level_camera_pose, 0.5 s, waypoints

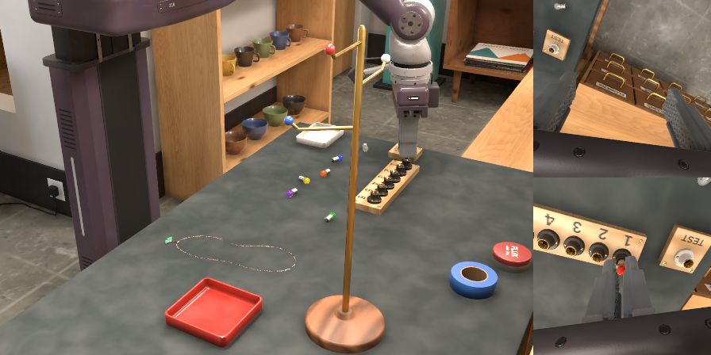R 240 477 1049, 5 100 -2, 8 2 100, 10. L 273 324 1263, 0 100 -1, 26 1 97, 94. Camera 526, 0 45 89, 100 1 0
R560619512505600498508502600010 L568581566500600499526501597094

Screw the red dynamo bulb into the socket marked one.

R560619512505600499596496528009
